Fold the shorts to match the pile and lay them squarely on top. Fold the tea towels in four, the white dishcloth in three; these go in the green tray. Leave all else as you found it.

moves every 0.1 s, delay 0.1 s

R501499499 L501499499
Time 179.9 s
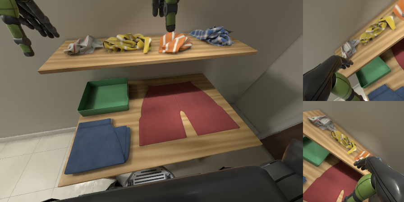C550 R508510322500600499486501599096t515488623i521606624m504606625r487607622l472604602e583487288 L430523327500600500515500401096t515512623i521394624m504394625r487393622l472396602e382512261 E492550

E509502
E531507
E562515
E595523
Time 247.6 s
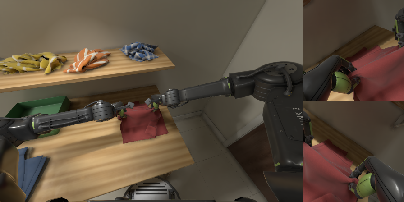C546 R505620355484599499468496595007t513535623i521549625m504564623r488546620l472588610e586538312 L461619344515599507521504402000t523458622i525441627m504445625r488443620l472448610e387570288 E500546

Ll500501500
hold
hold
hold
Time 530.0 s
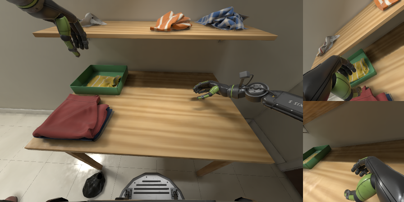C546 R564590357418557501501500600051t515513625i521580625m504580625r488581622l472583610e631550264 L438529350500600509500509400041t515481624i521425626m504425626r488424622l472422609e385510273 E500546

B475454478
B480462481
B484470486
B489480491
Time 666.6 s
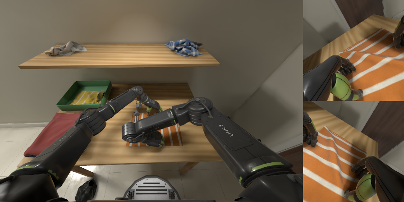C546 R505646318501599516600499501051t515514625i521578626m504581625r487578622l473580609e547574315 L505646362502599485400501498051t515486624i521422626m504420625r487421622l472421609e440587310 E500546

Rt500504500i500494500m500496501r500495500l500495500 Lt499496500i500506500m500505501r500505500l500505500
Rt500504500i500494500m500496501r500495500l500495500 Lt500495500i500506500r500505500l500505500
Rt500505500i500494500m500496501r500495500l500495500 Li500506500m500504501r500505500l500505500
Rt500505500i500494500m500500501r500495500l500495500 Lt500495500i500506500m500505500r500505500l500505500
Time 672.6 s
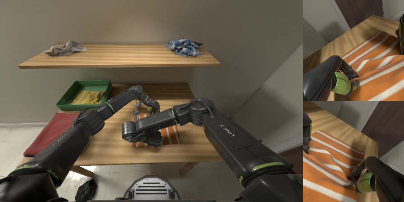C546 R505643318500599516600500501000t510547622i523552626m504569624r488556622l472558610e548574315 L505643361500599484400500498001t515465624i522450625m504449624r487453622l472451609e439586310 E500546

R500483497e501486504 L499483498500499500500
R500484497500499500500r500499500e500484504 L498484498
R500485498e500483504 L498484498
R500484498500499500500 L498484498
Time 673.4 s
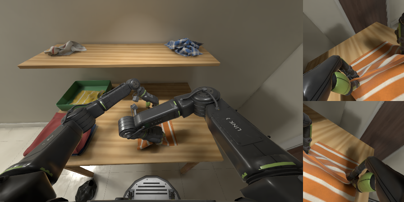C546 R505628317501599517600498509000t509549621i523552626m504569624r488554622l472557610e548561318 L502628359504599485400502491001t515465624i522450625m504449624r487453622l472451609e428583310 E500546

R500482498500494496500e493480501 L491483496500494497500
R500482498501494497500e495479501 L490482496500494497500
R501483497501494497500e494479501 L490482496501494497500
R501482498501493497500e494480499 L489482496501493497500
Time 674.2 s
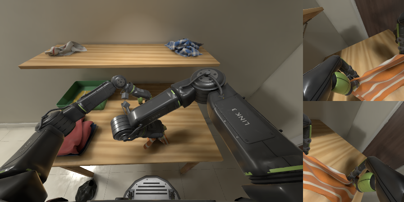C546 R505614316508598519595487529000t509550621i523551626m505570624r488554622l472557610e543544317 L493614357517598489405513471001t515465624i522450626m504449624r487453622l472451609e411582303 E500546

R499488499503492495500e492484497 L487488498502492495500
R499488500503492495500e491484496 L486488498503492495500
R498489501503491495500e489486495 L484488499503491495500
R497489503503491495500e490486495 L483489499503491495500
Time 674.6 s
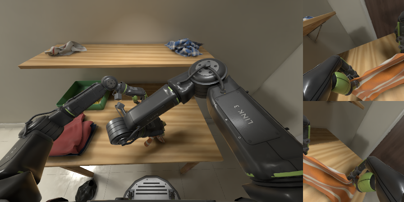C546 R505609317512596525589478541000t509550621i523551626m505569624r488554622l472557610e539537316 L486609356526597496411522460001t515465624i522450626m504449624r487453622l472451609e402582297 E500546

R496489504504491495500e490487495 L483489499504491495500
R496490504504491495500e491488495 L483490500504491495500
R496491505503491494500e491489495 L482490500503491495500
R495491506503490494500 L482491499503490495500
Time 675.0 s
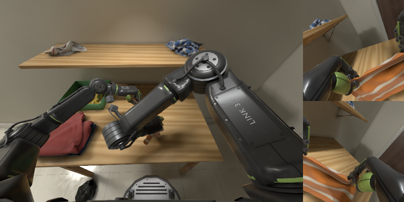C546 R502604320516594531580469551000t509550621i523551626m505569624r488554622l472557610e535531313 L479604356533594505420531449001t515465624i522450626m504449624r487453622l472451609e393582290 E500546

R494491507504490495500 L482491499504490495500
R495492507504491495500 L482492499503491495500t504470487
R495492508504491495500 L482492499503491495500
R494493508503491495500 L483493499504491495500
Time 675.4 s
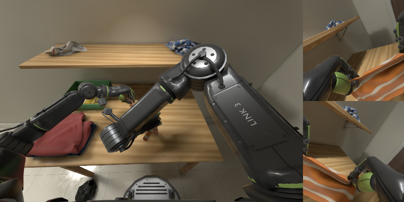C546 R500601325518590539569460560000t509550621i523551626m505569624r488554622l472557610e532528311 L471601356539591515431540440001t515465624i522450626m504449624r487453622l472451609e386581281 E500546

R495494508503491495500e495498497 L485494499504491495500
R495494508504491495500e498500499 L485495499503491496500
R496495508505491496500e498499499 L486495499504491496500
R496495508505491497500e499500500 L487495499505491497500
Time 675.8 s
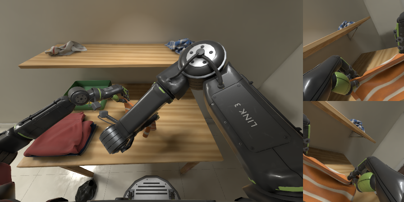C546 R497599329519586547558452566000t509550621i523551626m505569624r488554622l472557610e530526311 L464598357543587526442548434001t515465624i522450626m504449624r487453622l472451609e381580273 E500546

R496495509506491498500e501501501 L488495499505492498500
R496495509506492498500e501502501 L488495500505492498500
R496496509505492497500e501502501 L489496500505492497500
R496496510505492498500e501503501 L489495500506492497500
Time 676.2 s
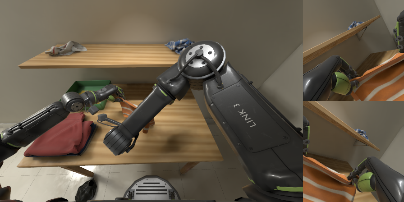C546 R494597334516582555547444569000t509550621i523551626m505569624r488554622l472557610e531527311 L459597357542582538453555431001t515465624i522450626m504449625r487453622l472451609e377579266 E500546

R496496510505492498500e504504503 L490496500505493498500
R497496510505492498500e505504503 L490496500505493498500
R497497511505493498500e503504502 L491497501505492498500
R496497511505493498500e503503502 L491497501504493498500
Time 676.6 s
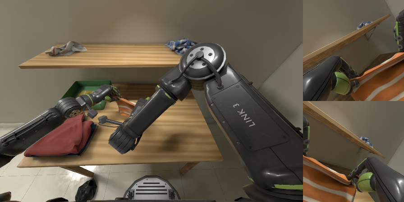C546 R492595339512577563537438569000t509550621i523551626m505569624r488554622l472557610e532528312 L454595358540577549463562431000t514464624i522449626m504449625r487453622l472451609e377583261 E500546

R496497510505493498500e503502502 L491496501504493498500
R497497510505493498500e504502502 L492497501505493498500e504512491
R497497511505493498500e504503502 L492498501505493498500
R497497511504493498500e505503502 L492497502504494499500
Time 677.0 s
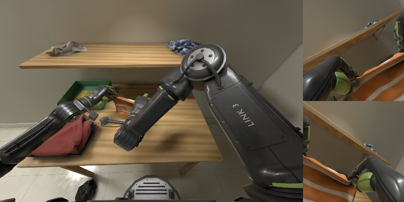C546 R489594344508572569527432568000t509550621i523550626m505569624r488554622l472557610e534529313 L449594360537572558473568432000t514464624i522449626m504448625r487452622l472451609e379588257 E500546

R497498511504494499500e504503502 L493497502504494499500
R497498512504494499500e504504502 L493498502504494498500
R497498512504493498500e506505503 L493499501504494498500
R497499511504494498500e506504503 L493498501504493498500
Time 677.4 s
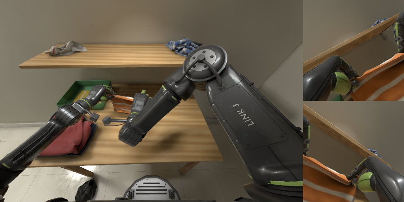C546 R487593350503568574518427566000t509550621i523550626m505569624r488554622l472557610e536530314 L446594361533568565481573434001t514464624i522449626m504448625r487452622l472451609e383596253 E500546

R497499511504494499500e504504502 L493498502504493498500
R497499511504494499500e504504502 L494499502504494499500
R499499507503496499500e504503502 L496499501
hold
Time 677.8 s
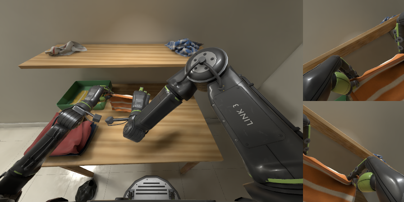C546 R485593354499564577512424564000t508550621i523550626m505569624r488554622l472557610e537531314 L443594362529564571488576436001t514464624i522449626m504448625r487452622l472451609e387602251 E500546

hold
L501498498500500500500
hold
L501499499
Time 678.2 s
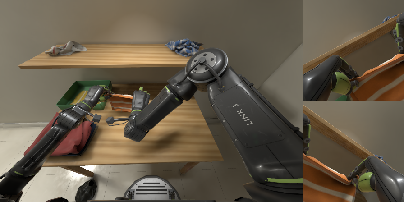C546 R485593354498564577511423563000t508550621i523550626m505569624r488554622l472557610e538532314 L443593362529564571488576436001t514464624i522449626m504448625r487452622l472451609e387603250 E500546

hold
L501498499
R502498499e501501500 Le498500502
Re502502499 Le497502503
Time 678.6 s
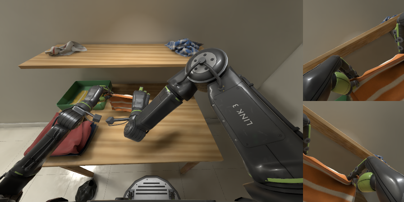C546 R485593354498564577511423563000t508550621i523550626m505569624r488554622l472557610e538531314 L443593362529564571488576436001t514464624i522449626m504448625r487452622l472451609e387602251 E500546

Re503503499 Le495504504
Re504503498 Le495504505
Re505504498 Le494505506
Re505505498 Le494507507
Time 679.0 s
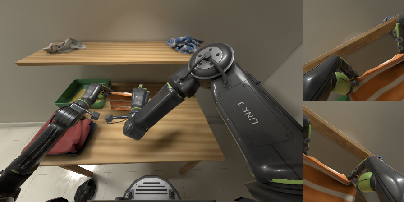C546 R485588354498563577511423563000t508550621i523550626m505569624r488554622l472557610e540528314 L443588362529564571488576436001t514464624i522449626m504448625r487452622l472451609e386600253 E500546

Re506505497 Le494508508
Re506505496 Le493508508
Re507506496 Le493508509
Re507507496 Le493508509
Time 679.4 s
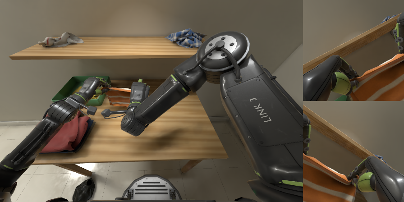C546 R485579354498563577511423563000t508550621i523550626m505569624r488554622l472557610e542522312 L443579362529564571488576437001t514464624i522449626m504448625r487452622l472451609e383596256 E500546

Re507507496 Le494508509
Re507507495 Le494507508
Re507508495 L501498499e494507508
R502498499e506508495 Le495507508
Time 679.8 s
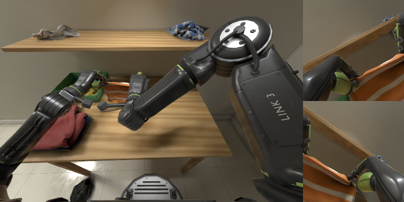C546 R485570354498563577511423563000t508550621i523550626m505569624r488554622l472557610e545516310 L443570362529564571488576437001t514464624i522449626m504448625r487452622l472451609e381591260 E500546

Re506507496 Le496507507
Re505507496 Le497506506
Re504506496 L501499499e497505505
R502499499e503505497 Le497504503
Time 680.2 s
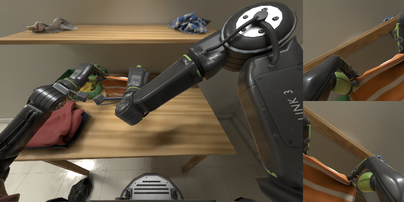C546 R485563354498563577511423563000t508550621i523550626m505569624r488554622l472557610e547512308 L443563362529564571488576437001t514464624i522449626m504448625r487452622l472451609e380587264 E500546

Re502504498
R502499500 L501499499
hold
hold
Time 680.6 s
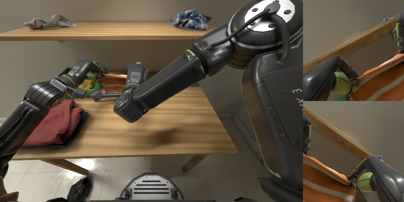C546 R485561354498563577511423563000t508550621i523550626m505569624r488554622l472557610e548511308 L443561362529564571488576437001t514464624i522449626m504448625r487452622l472451609e380586264 E500546

hold
hold
B501502501
B503508503
B506517508
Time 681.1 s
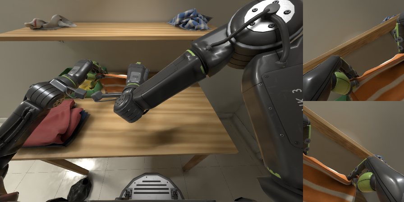C546 R485561355498563577511423563000t508550621i523550626m505569624r488554622l472557610e546511308 L443561363529564571488576437001t514464624i522449626m504448625r487452622l472451609e378586265 E500546

R499500500 B509528513
B513538517
B516546519
B517551522
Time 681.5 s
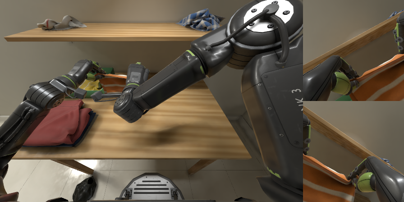C546 R484561355498563577512423563000t508550621i523550626m505569624r488554622l472557610e547511308 L442561363529564571488576437001t514464624i522449626m504448625r487452622l472451609e379586265 E500546

B518555524
B518556525
L501498498 B518556525
B518554524
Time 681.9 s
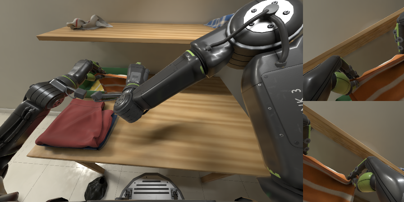C546 R485561355498563577512423563000t508550621i523550626m505569624r488554622l472557610e544511309 L442561362529564571488576437001t514464624i522449626m504448625r487452622l472451609e376586264 E500546

B517550522
B515544519
B512535516
B509527512
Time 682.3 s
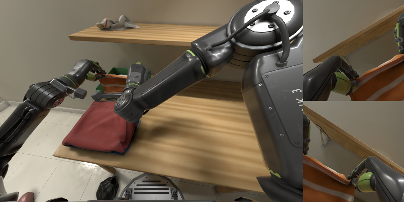C546 R485561354498564577511423563000t508550621i523550626m505569624r488554622l472557610e547511308 L443561362529564571488576436001t514464624i522449626m504448625r487452622l472451609e379586264 E500546

B505517508
hold
hold
hold
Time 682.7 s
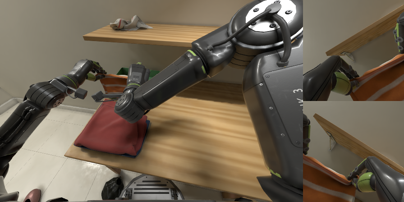C546 R486561354498563577512423563000t508550621i523550626m505569624r488554622l472557610e550511308 L443561362529564571488576437001t514464624i522449626m504448625r487452622l472451609e381586265 E500546

hold
hold
hold
hold
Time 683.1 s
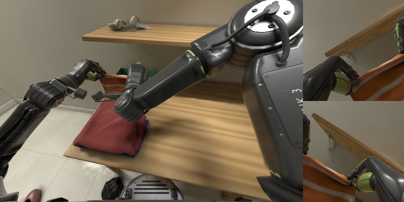C546 R485561355498563577512423563000t508550621i523550626m505569624r488554622l472557610e548511308 L443561362529564571488576437001t514464624i522449626m504448625r487452622l472451609e380586264 E500546

hold
hold
R501499499
hold
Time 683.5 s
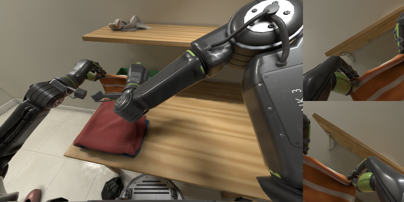C546 R485561355498563577512423563000t508550621i523550626m505569624r488554622l472557610e548511308 L443561362529564571488576437001t514464624i522449626m504448625r487452622l472451609e380586264 E500546

hold
hold
hold
hold
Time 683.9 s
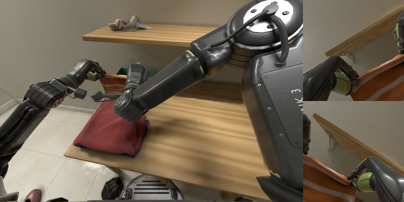C546 R485561355498563577512423563000t508550621i523550626m505569624r488554622l472557610e548511308 L443561362529564571488576437001t514464624i522449626m504448625r487452622l472451609e380586264 E500546

hold
hold
Le497495498
Le490483496
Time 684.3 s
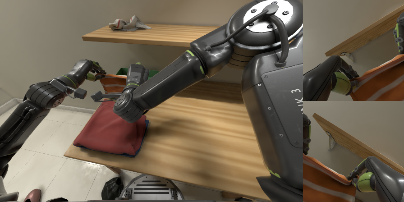C546 R485561355498563577512423563000t508550621i523550626m505569624r488554622l472557610e548511308 L443561362529564571488576437001t514464624i522449626m504448625r487452622l472451609e379586264 E500546

Le486472495
L501499499e486470494
Le488472494
Le490473495
